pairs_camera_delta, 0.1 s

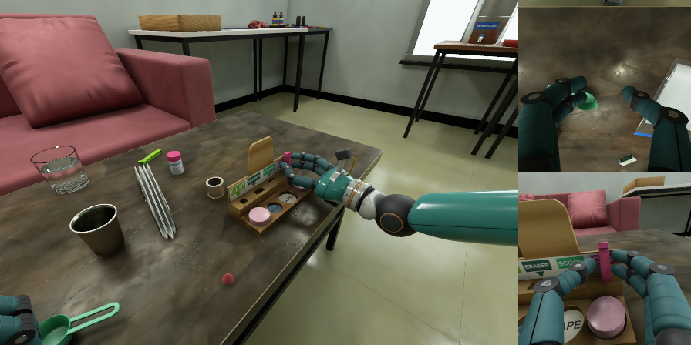R 75 -20 525, -69 -40 61, 72 -36 59, 20, tips 0 -20 146, 12 17 147, -12 17 146. L -243 184 184, 1 84 55, -69 40 -60, 46, tips 0 32 145, 12 -31 146, -12 -31 146. Base. Head -34 34. Camera 337, 0 -83 -56

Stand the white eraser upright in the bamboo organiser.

R: position x=+8 y=+3 z=-9 grip=+1 thumb thumb_x=+0 thumb_y=+0 thumb_z=+0 index index_x=+0 index_y=+1 index_z=+0 middle middle_x=+0 middle_y=+1 middle_z=+0 | L: grip=+1 thumb thumb_x=+0 thumb_y=+0 thumb_z=+0 index index_x=+0 index_y=+1 index_z=+0 | base forward=+0 left=+0 turn_left=+0.0
